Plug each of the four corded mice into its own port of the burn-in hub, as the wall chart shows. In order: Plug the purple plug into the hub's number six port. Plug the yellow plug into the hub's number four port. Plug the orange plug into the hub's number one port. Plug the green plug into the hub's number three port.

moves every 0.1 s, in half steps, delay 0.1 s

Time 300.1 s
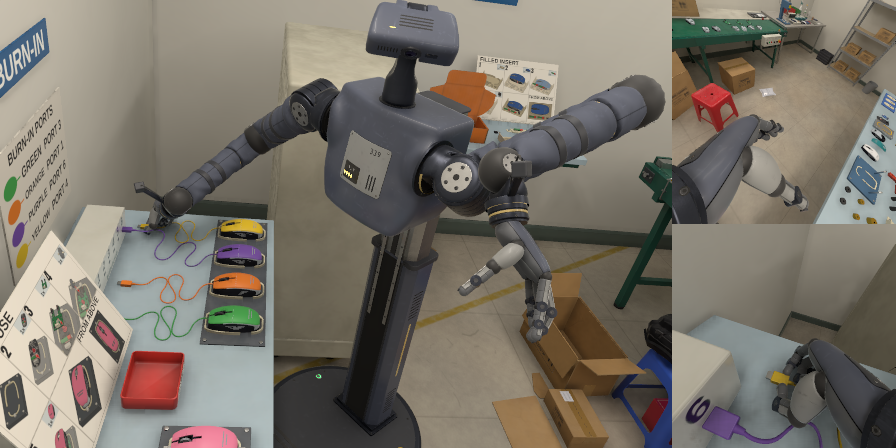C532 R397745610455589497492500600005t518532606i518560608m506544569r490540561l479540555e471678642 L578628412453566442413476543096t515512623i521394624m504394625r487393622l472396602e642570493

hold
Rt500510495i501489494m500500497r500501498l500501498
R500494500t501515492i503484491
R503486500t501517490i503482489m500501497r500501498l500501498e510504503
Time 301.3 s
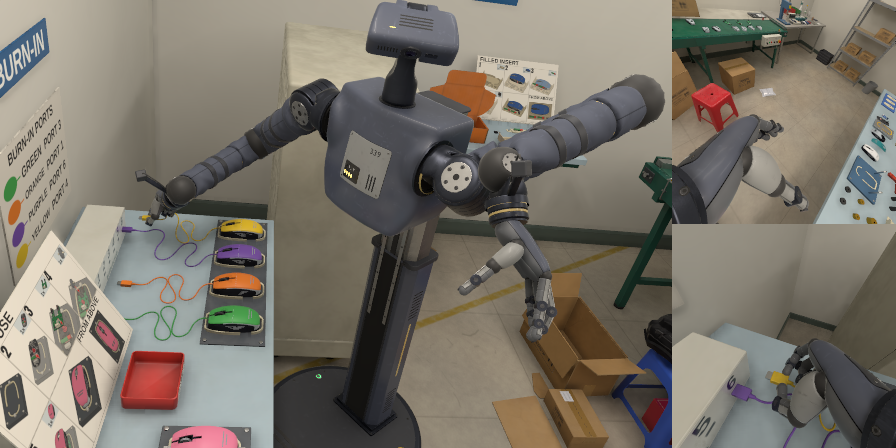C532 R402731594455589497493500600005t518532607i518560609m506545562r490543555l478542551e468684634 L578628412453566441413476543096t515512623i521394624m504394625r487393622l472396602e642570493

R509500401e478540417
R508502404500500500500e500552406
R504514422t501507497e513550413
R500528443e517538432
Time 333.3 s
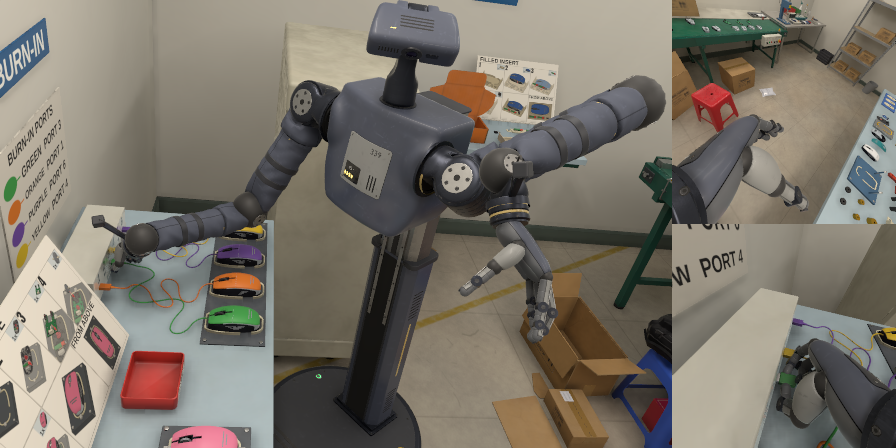C532 R391737553454589500500500600003t513534605i518560608m507545563r490543556l478541551e472701581 L579628412453566442413476543096t515512623i521394624m504394625r487393622l472396602e642570493

hold
Rt508522485
hold
R484496502t506518491i504481488
R491498502t502506497i501493496
R500500500t500499500i500501500
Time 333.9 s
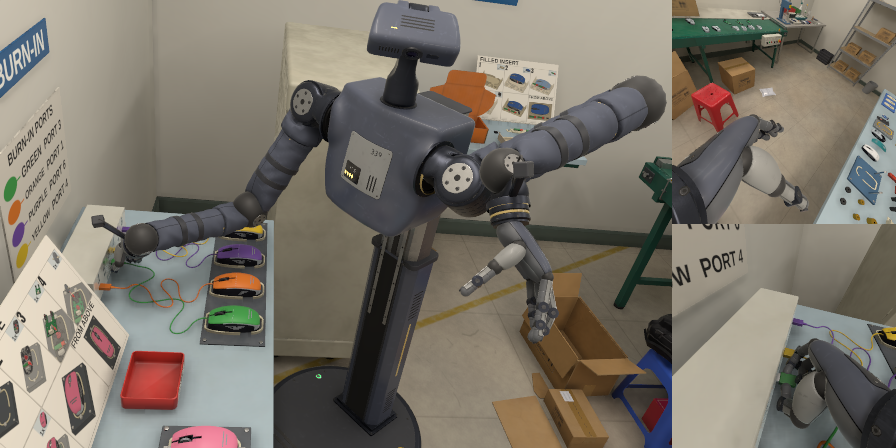C532 R391737553454589500500500600003t513535605i518560609m507545563r490543556l478541551e472701581 L578628412453566442413476543096t515512623i521394624m504394625r487393622l472396602e642570493

Rt500497501i500502500
R500502500t500496500i500503500
Rt500496501i500503500
Rt500497499
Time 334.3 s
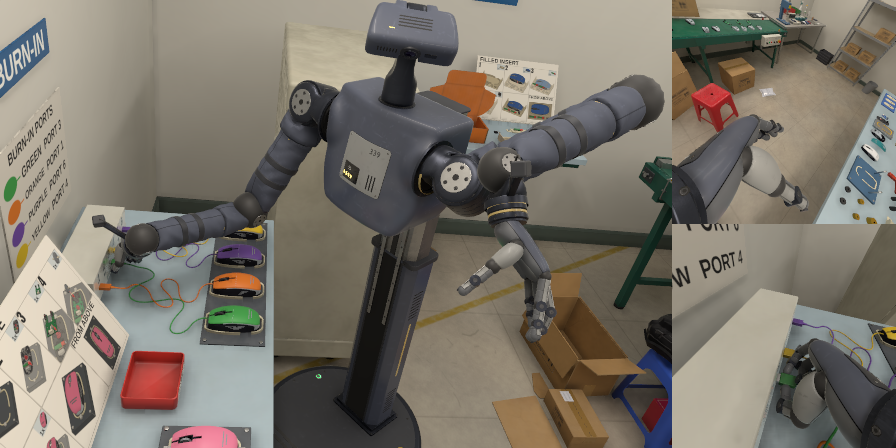C532 R391737553453588500501500600007t513531606i518562608m507545563r490543556l478541551e472702581 L578628412453566442413476543096t515512623i521394624m504394625r487393622l472396602e642570493

Rt500500499i499503500
R501500502
R508500504500498500500t500501500
R516500505500494500500i499503501
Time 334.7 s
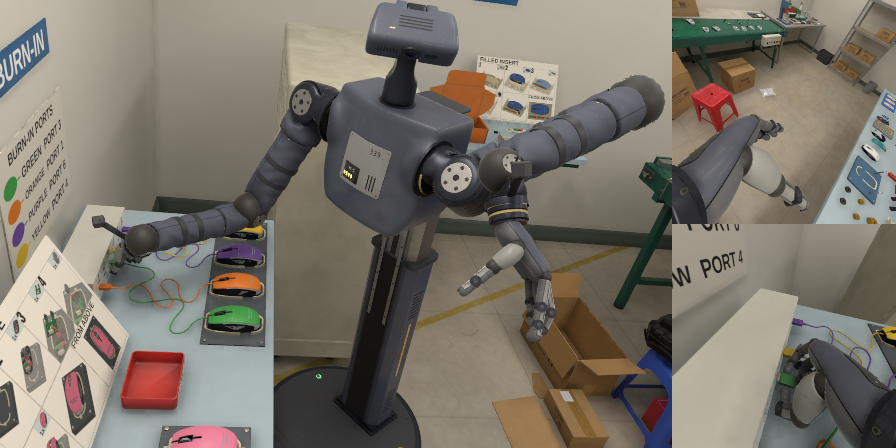C532 R392737553453588500500500600009t513530605i518564608m507545563r490543556l478541551e473702581 L578628412453566442413476543096t515512623i521394624m504394625r487393622l472396602e642570493

R523502508500492500500
R526502508498492501500
R520500507498492501500i500502501
R515498504t501500500i500500499m500500501r500500501l500500501
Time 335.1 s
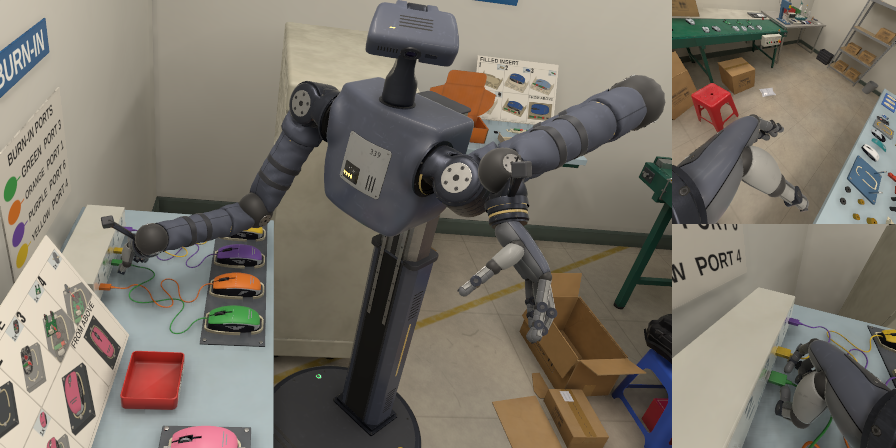C532 R397737555453588497494500600010t513530605i517567609m507545563r490543556l478541551e477704586 L578628412453566442413476543096t515512623i521394624m504394625r487393622l472396602e642570493

R508500501500498500500t502499500i500499499m500499505r500500503
Rt503499501m500498507r500499504l500498505
R503500500500498500500t503499501i500499500m500499507r500498507l500499503
Rt503500501i500499500m499500506l501497504
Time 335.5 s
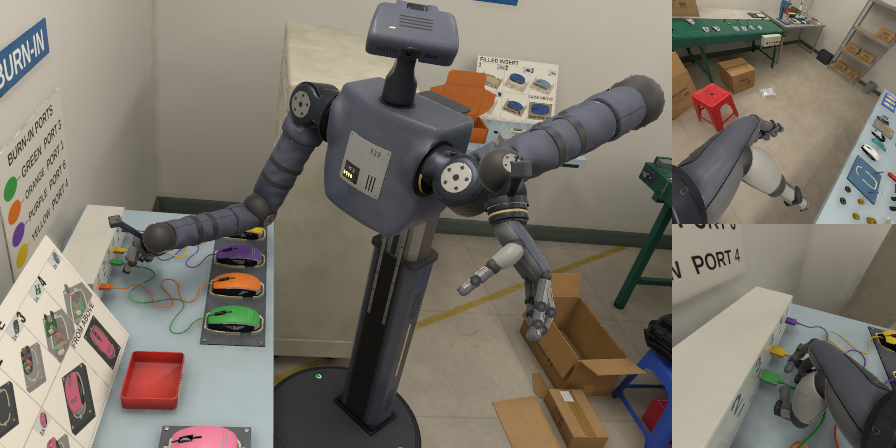C532 R398737555453588496493500600010t515529606i517566608m507543570r490541561l478540555e478704587 L578628412453566442413476543096t515512623i521394624m504394625r487393622l472396602e642570493

Rr500500503l501499503
Rt501500500m500500503r500500502l501499503
Rr500500502
Rl500500502
Rt500504500i500496500
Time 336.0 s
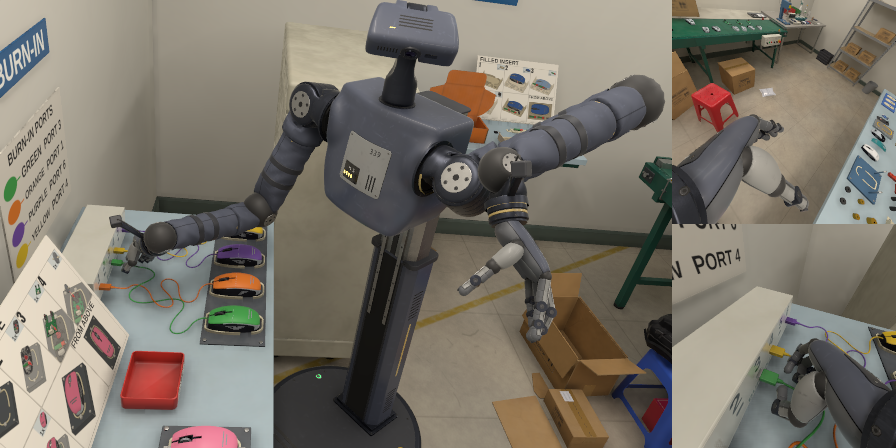C532 R398737555453588496492500600010t517529606i517565608m507543574r490541565l479539559e479704588 L578628412453566442413476543096t515512623i521394624m504394625r487393622l472396602e642570493

R499502498t501505498i501494497m500500499l500501500
R498504497t500503500i500497500m500501500l500501500
Rt500502500i500495500
Rt500501501i500497501m500500501
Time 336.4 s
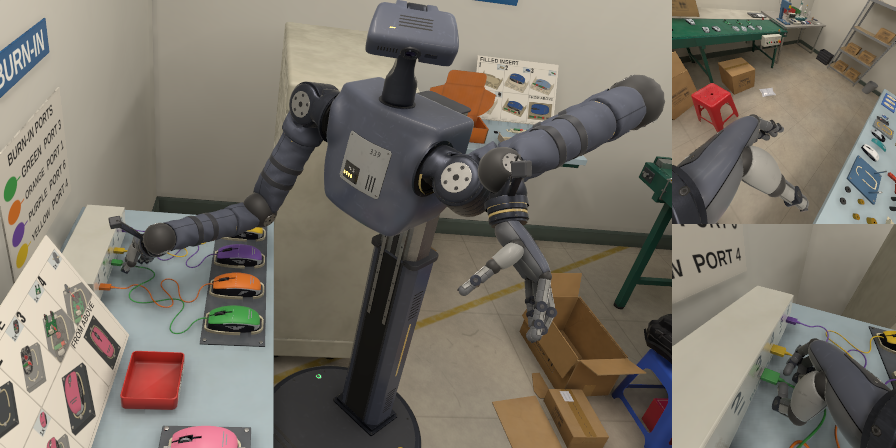C532 R398738554453588496492500600004t517533606i518561608m507544574r490541566l479539559e478704587 L578628412453566442413476543096t515512623i521394624m504394625r487393622l472396602e642570493

R499500498t500502500
Rt500503500
Rt501504498i501495498m500500499r500500499l500500499
Rt500501500i500499500m499500500r500499500l500499500
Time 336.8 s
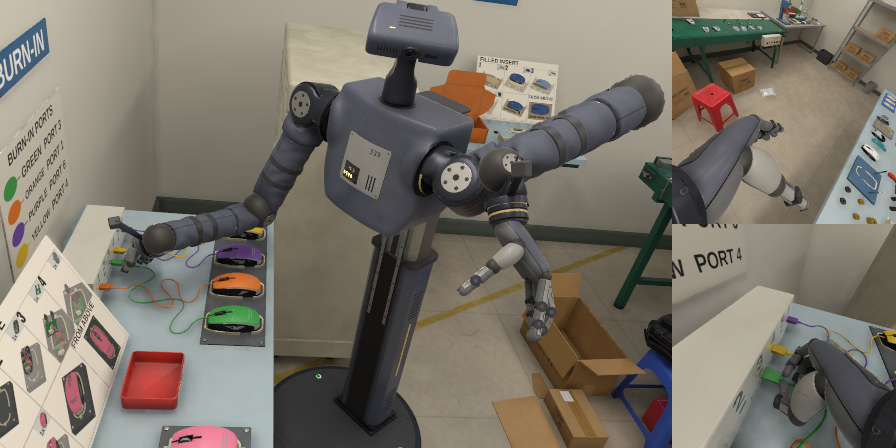C532 R398738554453588496492500600000t518536606i519557607m507543574r490541566l479540559e478704587 L578628412453566442413476543096t515512623i521394624m504394625r487393622l472396602e642570493

Rt500502498i500496498m500500499
Rt501509495i502491495m500500497r500500498l501500498
R498500501t503519488i504483488r500500497
R496500501t504523485i505480485m500500497
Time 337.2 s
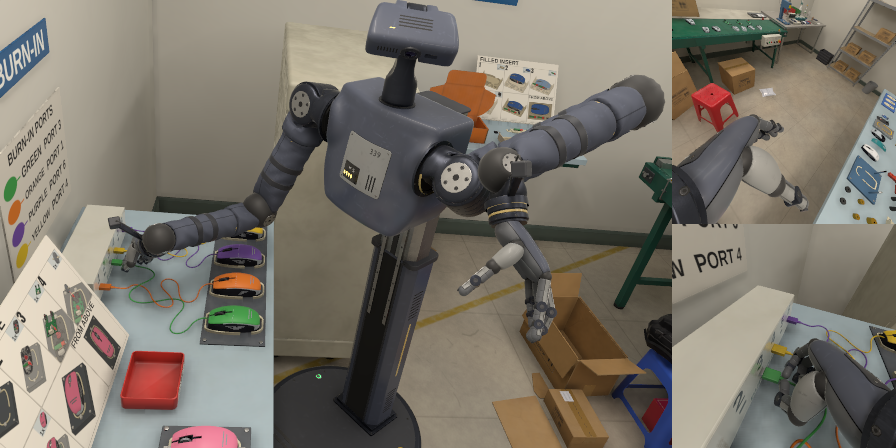C532 R398738554453588496492500600000t518538605i520554606m506543572r490540564l479539557e478704587 L578628412453566442413476543096t515512623i521394624m504394625r487393622l472396602e642570493

R492498499i504479484m500500497r500500497l501500497
R489498498t503521486i504480486m500500497r500500497
R484498499t504523483i505478483m500500497
R480498500i505477482m500500497r500500497l500500498
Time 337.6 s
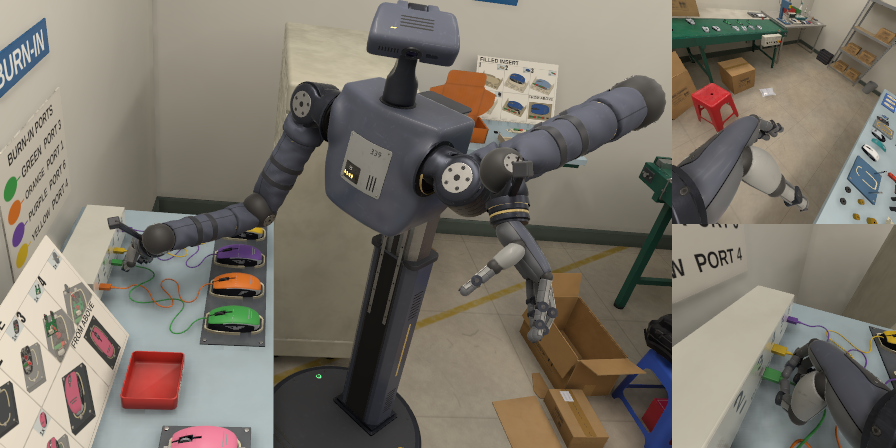C532 R397738554453588496492500600000t516540605i519555608m507543568r491540561l479539555e478704586 L578628412453566442413476543096t515512623i521394624m504394625r487393622l472396602e642570493

R476496501t505523483m500500497l500500498
R474494499m500500497r500501497
R470494497l500501498
R469494498i506476481m500501498
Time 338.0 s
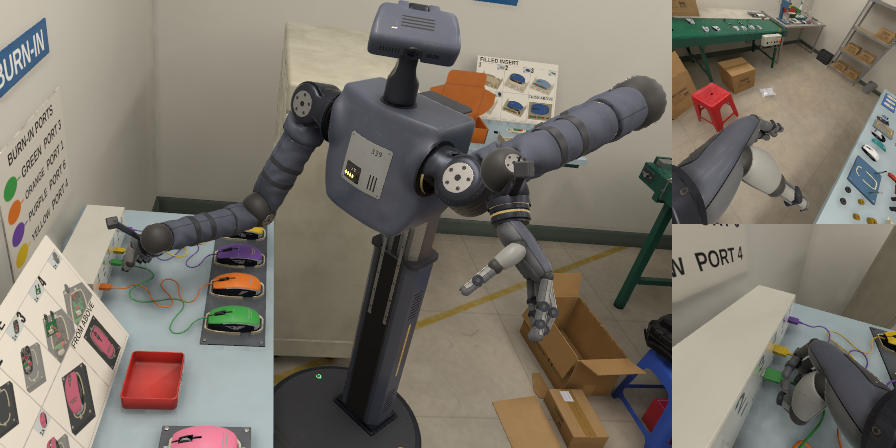C532 R397738554454589497493500600000t515540605i519555608m507543564r491541557l479540552e477704586 L579628412453566442413476543096t515512623i521394624m504394625r487393622l472396602e642570493

R469494498r499501499
hold
Rt506524482i505477483m500501499r499501499l500501499
hold
hold
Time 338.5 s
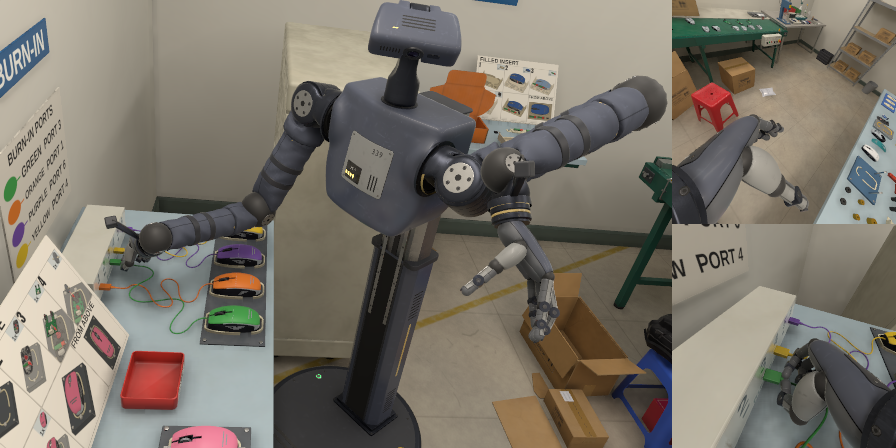C532 R396738554454589497493500600000t515540606i519554607m507545563r490542556l478541551e477704586 L579628412453566441413476543096t515512623i521394624m504394625r487393622l472396602e642570493

R478496494r500502499l500501500
R480494490e485494496
R479492488
R476492488
R473492487
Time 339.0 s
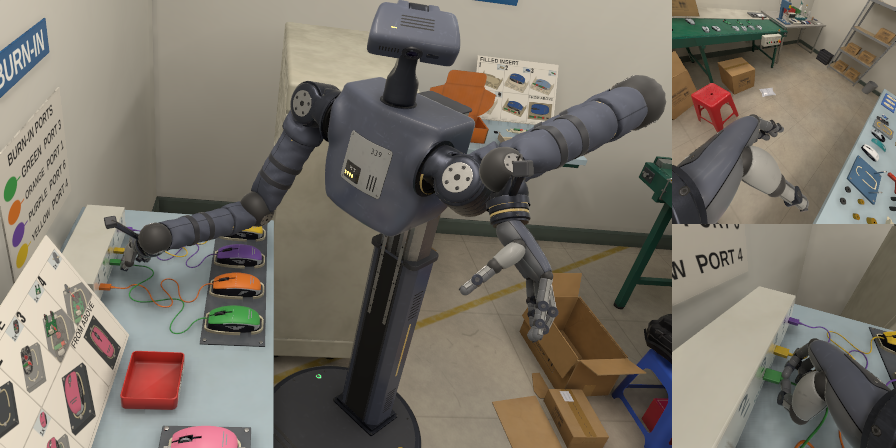C532 R396737554454589497494500600000t515541606i519554607m507545562r490543556l478542551e476703586 L578628413453566441413476543096t515512623i521394624m504394625r487393622l472396602e642570493

R470492490
R470494493i506476481
R468496494
hold
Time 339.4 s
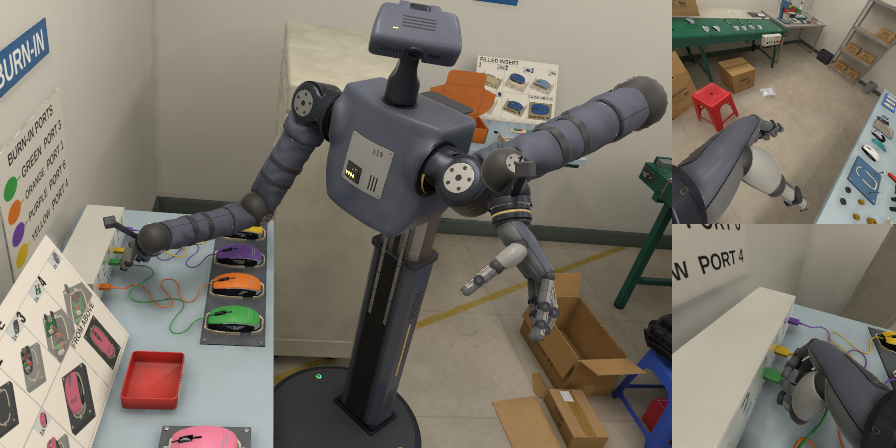C532 R396737553454589497494500600000t515541606i519555608m507545562r490543556l478542551e475703585 L579628412453566441413476543096t515512623i521394624m504394625r487393622l472396602e642570493

hold
hold
R476498495t506522483i505478483m500500501r500499501
R486498498t504512491i503487491m500499505r500498504l501498502
R494500499t503495500i500505499m500498510r500498507l501499505
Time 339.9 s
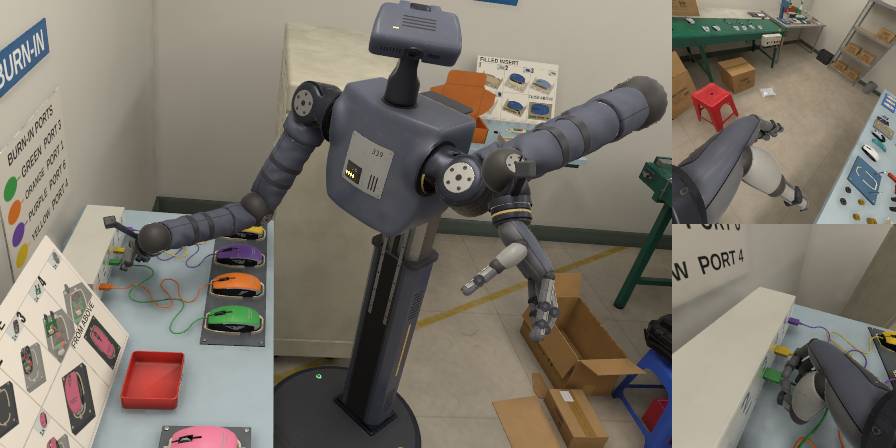C532 R396737553453588497493500600000t515540606i519554608m507545563r490543556l478542551e476703586 L579628412453566441413476543096t515512623i521394624m504394625r487393622l472396602e642570493

R503500500t502489501i499510500r500498508l501498505
Rt502487501i499512500
R503500500t500489501m500500502r500499503
Rt500497500i499503500m500500502r500500502l500500502
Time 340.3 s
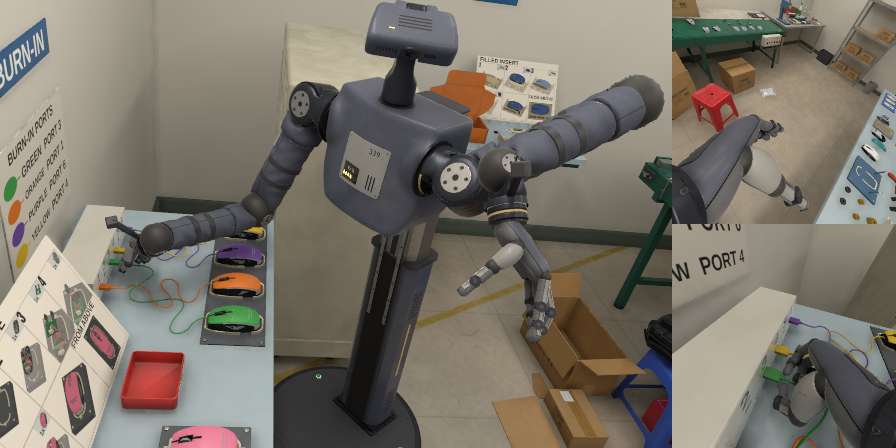C532 R396737553453588496492500600011t518528606i518566607m507543573r490540565l479540556e477704586 L578628412453566441413476543096t515512623i521394624m504394625r487393622l472396602e642570493

Ri500499500l500500502
hold
Rt500501500l500500502
R503496500t499496500i499504500
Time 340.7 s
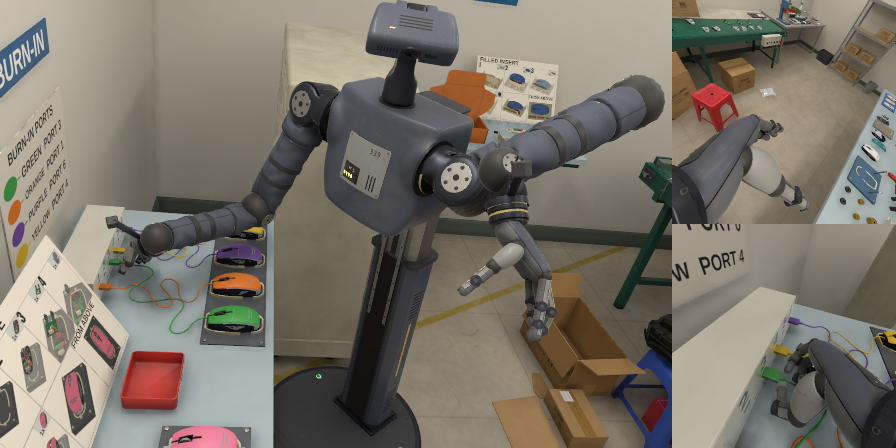C532 R397737553453588496492500600011t518528606i518565607m507543574r490540566l479540558e477704586 L578628412453566442413476543096t515512623i521394624m504394625r487393622l472396602e642570493

R508488501
R514476502t499492500i499508500
R521466502500500503500t498486505i498514506
R531454505499500508500t497484511i498516511
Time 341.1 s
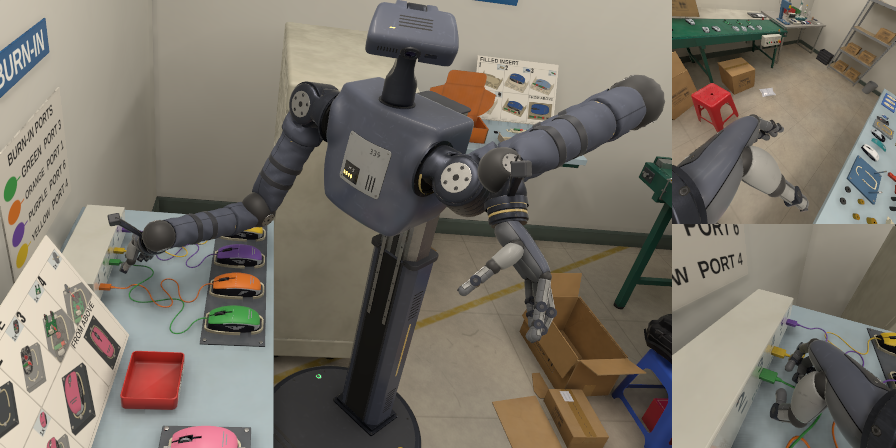C532 R399733554453588496492500600020t517522607i517572608m507543574r490540566l478540559e478704587 L578628412453566442413476543096t515512623i521394624m504394625r487393622l472396602e642570493

R541444505499500516500t498489509i499511509e534510512
R548436507500502520500t499495505e542512509
R553432508498502521500t499499502
R548436507499500518500t500499501
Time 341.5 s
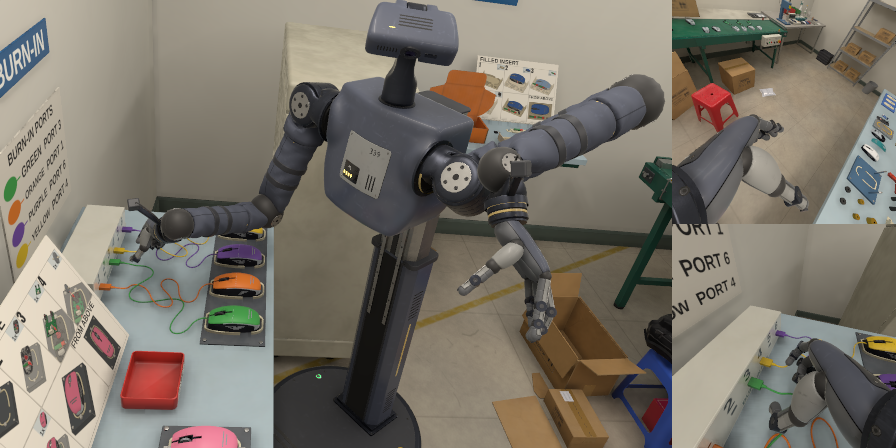C532 R409719555441581495493500600041t514509617i515585618m507543574r490540566l478540560e486707591 L578628412453566441413476543096t515512623i521394624m504394625r487393622l472396602e642570493

R539448506500500513500t501500500e532508499
R528462504e532508483
R518474501e526506481
R510484500501502502500e515502486
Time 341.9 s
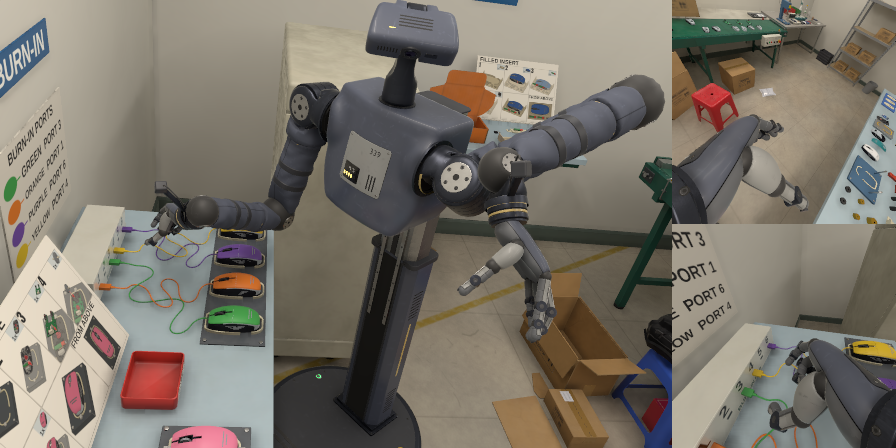C532 R415710556437577495493500600041t515509617i515585618m507543574r490540566l478540560e492708589 L578628412453566442413476543096t515512623i521394624m504394625r487393622l472396602e642570493

R504494502e508502494
R501498502
hold
hold
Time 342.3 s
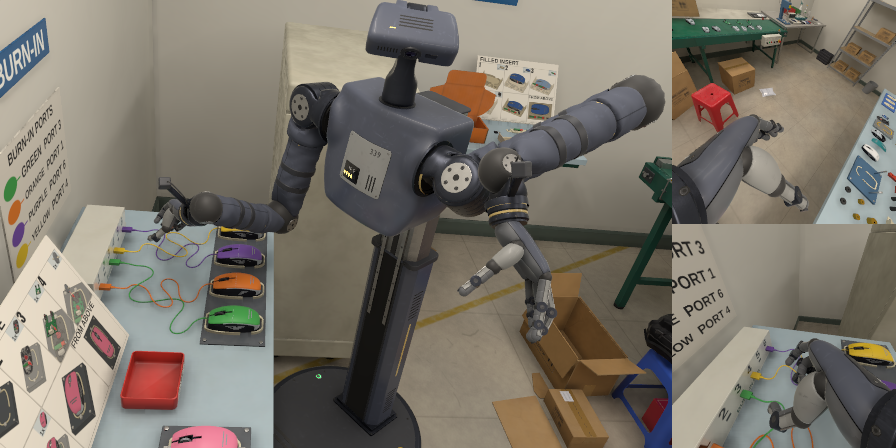C532 R416708556436577496493500600041t515509617i515585618m507543574r490540566l478540560e493708588 L578628412453566442413476543096t515512623i521394624m504394625r487393622l472396602e642570493

hold
hold
hold
hold
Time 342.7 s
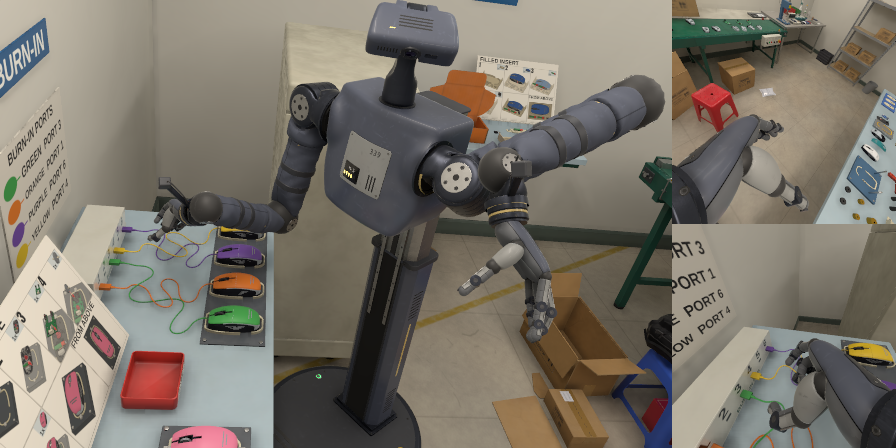C532 R416708556436577496493500600041t515509617i515585618m507543574r490540566l478540560e493708588 L578628412453566442413476543096t515512623i521394624m504394625r487393622l472396602e642570493

hold
hold
hold
hold
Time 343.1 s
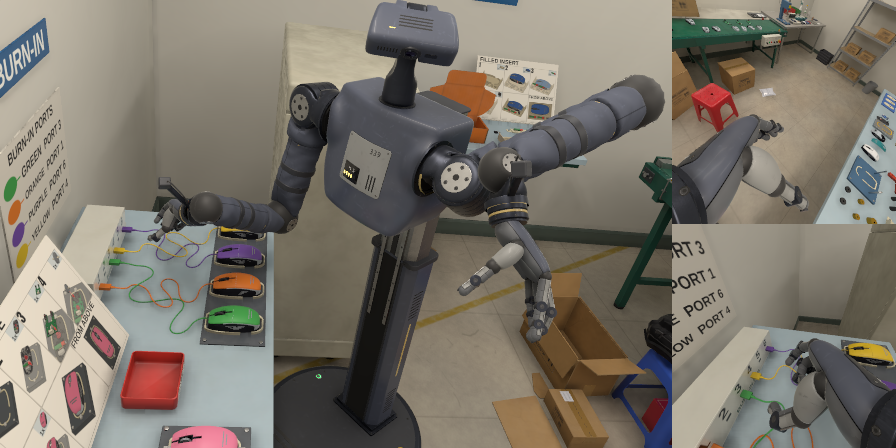C532 R416708556436577496493500600041t515509617i515585618m507543574r490540566l478540560e493708588 L578628412453566442413476543096t515512623i521394624m504394625r487393622l472396602e642570493

done
